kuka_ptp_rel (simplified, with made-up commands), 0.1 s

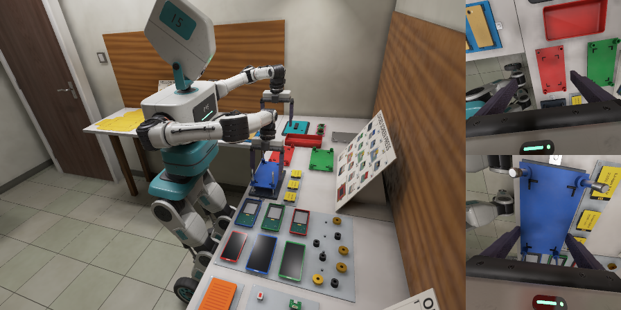R joints 99 0 -105 90 -82 90 -3, 394 -2 867, 0 -26 -96, 100 0 0, 109. L joints 97 69 -81 119 100 -103 -39, 376 310 979, 0 0 -100, 100 0 0, 128. Torso joints 326. Base. Camera 632 -896 1516, -34 80 -50, 93 35 -9

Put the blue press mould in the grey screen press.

R: PTP_REL {A1 -0.43, A2 -0.32, A3 -1.11, A4 -0.28, A5 -0.31, A6 -1.13, A7 0.03}
R: GRIP(95.2)
